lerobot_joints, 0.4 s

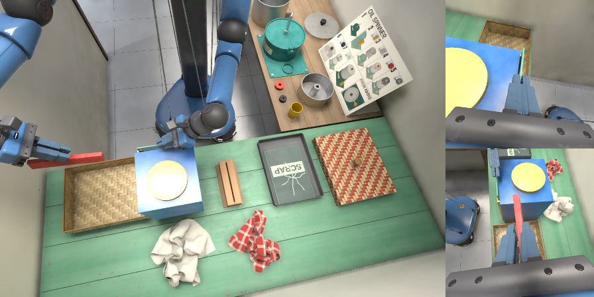R joints 16 64 30 41 -104 63, 717 -250 1187, 0 66 -75, 95 23 20, 11. L joints -8 26 72 49 -80 109, 625 -29 1057, 16 -77 -61, -98 -21 1, 2. Torso joints 831. Base. Camera 923 143 1805, -36 4 -93, -2 100 5
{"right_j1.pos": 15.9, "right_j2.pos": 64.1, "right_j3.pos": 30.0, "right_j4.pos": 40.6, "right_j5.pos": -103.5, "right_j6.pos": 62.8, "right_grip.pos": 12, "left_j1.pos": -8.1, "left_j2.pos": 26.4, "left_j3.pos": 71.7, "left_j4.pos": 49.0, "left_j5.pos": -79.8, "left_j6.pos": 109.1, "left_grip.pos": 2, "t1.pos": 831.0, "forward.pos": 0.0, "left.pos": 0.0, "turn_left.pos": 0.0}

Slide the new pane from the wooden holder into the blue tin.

{"right_j1.pos": 15.9, "right_j2.pos": 64.6, "right_j3.pos": 28.9, "right_j4.pos": 40.5, "right_j5.pos": -103.1, "right_j6.pos": 62.4, "right_grip.pos": 0, "left_j1.pos": -8.1, "left_j2.pos": 26.5, "left_j3.pos": 69.7, "left_j4.pos": 49.2, "left_j5.pos": -78.6, "left_j6.pos": 107.7, "left_grip.pos": 36, "t1.pos": 831.0, "forward.pos": 0.1, "left.pos": 0.0, "turn_left.pos": 0.0}
